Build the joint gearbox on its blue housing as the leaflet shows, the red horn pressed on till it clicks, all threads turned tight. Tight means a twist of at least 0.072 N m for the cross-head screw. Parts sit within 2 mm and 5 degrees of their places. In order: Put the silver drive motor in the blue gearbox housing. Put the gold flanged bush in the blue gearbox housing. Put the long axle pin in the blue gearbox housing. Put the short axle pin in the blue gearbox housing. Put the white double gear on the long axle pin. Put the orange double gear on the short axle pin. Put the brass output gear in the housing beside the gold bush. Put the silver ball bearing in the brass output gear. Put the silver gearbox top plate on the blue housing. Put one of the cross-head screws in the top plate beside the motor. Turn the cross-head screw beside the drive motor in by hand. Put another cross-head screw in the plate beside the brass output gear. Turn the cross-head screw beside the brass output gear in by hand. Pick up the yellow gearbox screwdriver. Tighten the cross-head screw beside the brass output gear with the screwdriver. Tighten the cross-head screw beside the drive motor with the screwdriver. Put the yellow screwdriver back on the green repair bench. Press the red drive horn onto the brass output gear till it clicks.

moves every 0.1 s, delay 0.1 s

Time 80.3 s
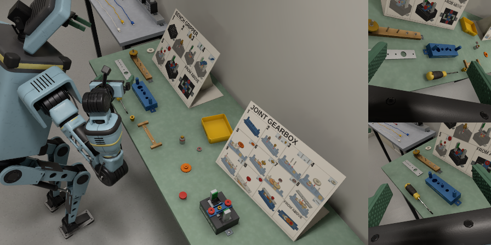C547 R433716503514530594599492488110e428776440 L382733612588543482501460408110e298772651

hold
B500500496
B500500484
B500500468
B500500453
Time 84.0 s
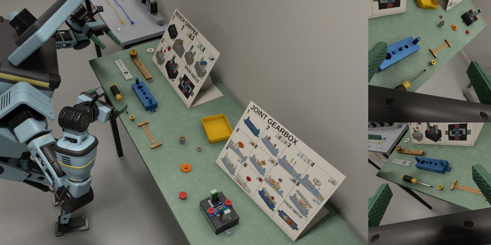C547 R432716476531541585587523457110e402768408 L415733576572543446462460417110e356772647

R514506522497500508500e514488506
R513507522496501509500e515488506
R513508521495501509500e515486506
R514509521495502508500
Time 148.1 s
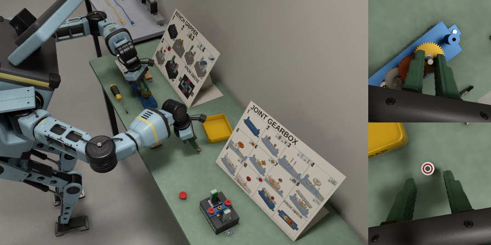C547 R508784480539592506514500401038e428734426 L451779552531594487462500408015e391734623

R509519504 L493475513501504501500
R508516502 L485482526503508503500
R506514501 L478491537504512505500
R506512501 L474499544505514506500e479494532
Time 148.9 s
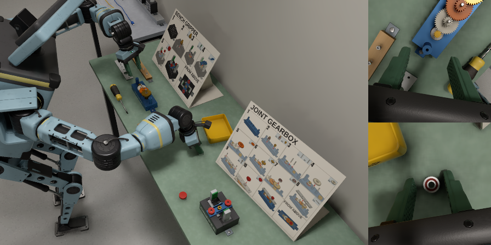C547 R513794482538592506514500401038e430739432 L435771579517598490436503424052e379728642

L473505547506515507500
L473505547506515506500
L473507546506515506500
L475508544505514506500
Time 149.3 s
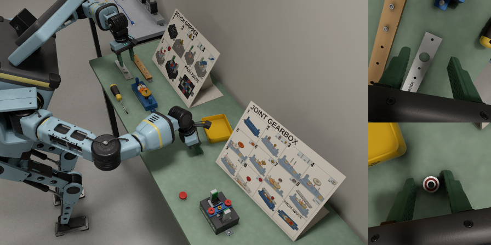C547 R513794481538592506514500401038e430739432 L423773599507600495420503440052e366729653

L481511534504511505500e476501515
L487513523503507503500
L494509511502503502500
hold
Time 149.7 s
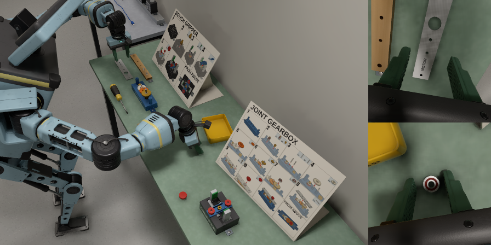C547 R513794482538592506514500401038e430739432 L416778612501600500412500452052e356730660

L500500500
hold
R500500500500499500462
hold
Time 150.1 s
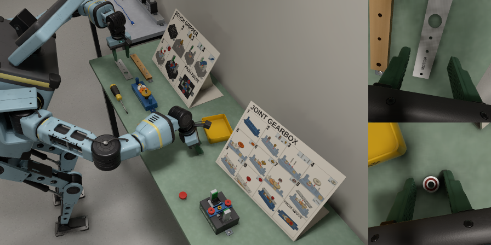C547 R513794482538592506514500401038e430739432 L416778612500600500412500452052e355731660

hold
hold
R500498500
R500486500
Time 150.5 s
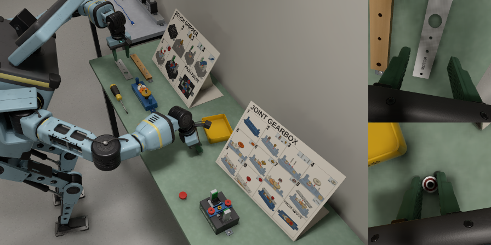C547 R513794481538592506515500401020e430739432 L416778612500600500412500452052e355730660

R499472502
R493461509500498500500
R486458517500494500500e500480498
R477466528500490500500
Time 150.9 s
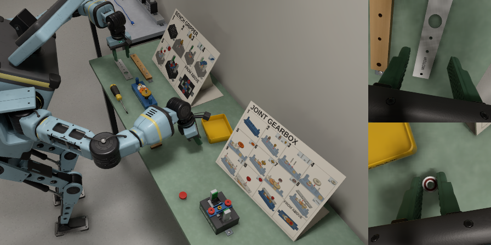C547 R511781484539592507517500401020e430735431 L416778612500600500412500452052e355730660

R470477536500488500500
R466488541500486501500
R465493543500485501500
R465497544501485501500
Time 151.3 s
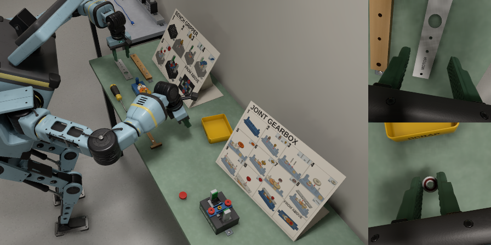C547 R498772499537592514535500406020e430730431 L416778612500600500412500452052e355730660

R465497543501485501500e505497511
R464497543501485500500e505496512
R464496544500485500500
R464496544500485501500
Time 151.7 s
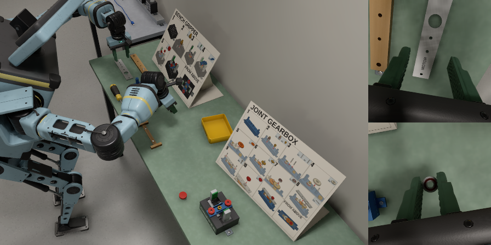C547 R482771518533592522555501416020e432729435 L416778612500600500412500452052e356731660

R464497543501485501500
R465496542501486500500
R464496543501486500500
R464498543500485500500e506496528
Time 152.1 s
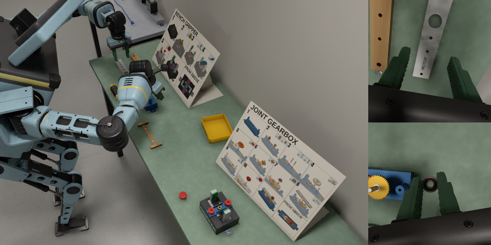C547 R466769537527592529572501430020e435729444 L416778612500600500412500452052e356730660

R466500540500486500500
R473505531500489500500
R481509522501492501500
R491507511
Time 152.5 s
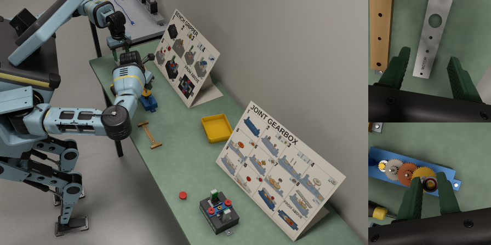C547 R453770552521592533583501445020e437728456 L416778612500600500412500452052e356730660

hold
hold
hold
R500502500
R501504500
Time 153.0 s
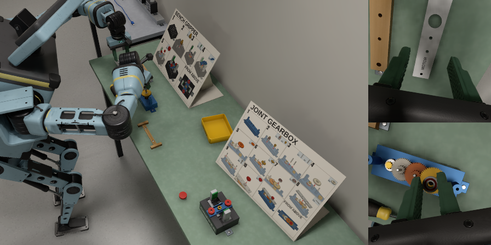C547 R452771554520592535584502446020e438730458 L416778612500600500412500452052e356730660

R501504500
R500503500
R500503500
R500504500
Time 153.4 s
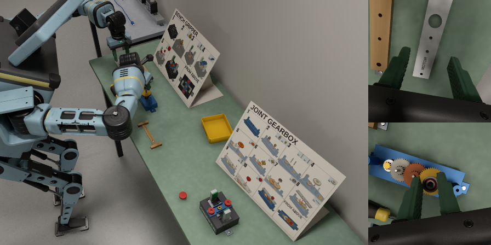C547 R452773554520592535584502446020e438731458 L416778612500600500412500452052e355730660

hold
hold
hold
R500504500
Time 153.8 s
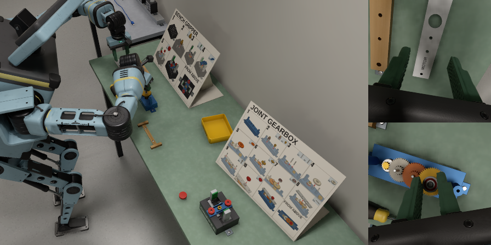C547 R452774554520592535584502446020e438731458 L416778612500600500412500452052e355730660

R500509500
R500512500
R500511500
hold
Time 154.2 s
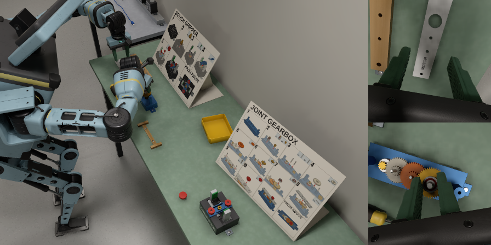C547 R452777554520592535584502446020e438733458 L416778612500600500412500452052e355730660

R500502500500500500510
R500502500500500500508
hold
hold
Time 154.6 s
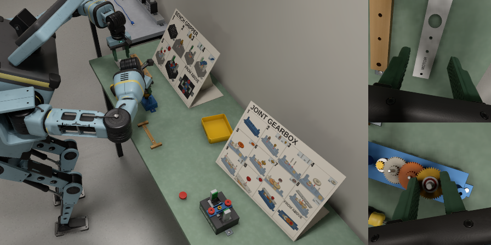C547 R452779554520592535584502446028e437734458 L416778612500600500412500452052e355730660

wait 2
R500487500 L500515500
R499476498 L500530501500501500500
R495474487499504501500 L499534501
R490480473498509501500 L499529501
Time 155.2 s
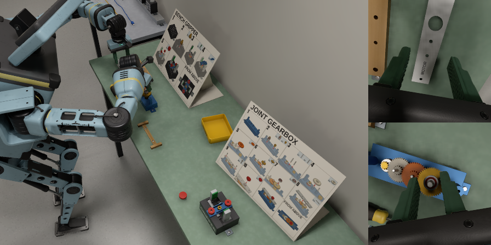C547 R452773553520592535584502446028e438731458 L416785612500600500412500453052e355733660

R485489460498513501500e495489471 L499524500
R482498452498516502500e492491462 L500519500
R481503448497517503500 L500511500
R481504448497517503500
